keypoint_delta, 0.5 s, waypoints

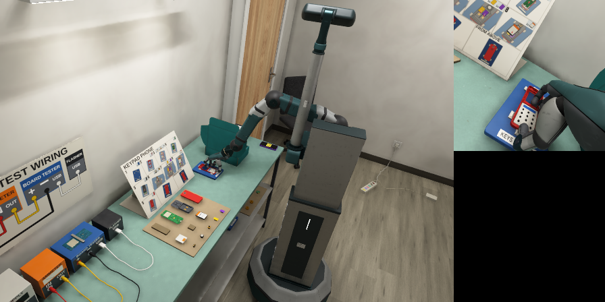R 13 1131 1500, -11 97 -19, -86 0 51, 29, tips 17 17 107, 16 78 108, 6 45 63. Base. Camera 1150, 5 55 84, 100 -9 0

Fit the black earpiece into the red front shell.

R505474507495500502503500499t500500499i500500499m500500508 B500500500
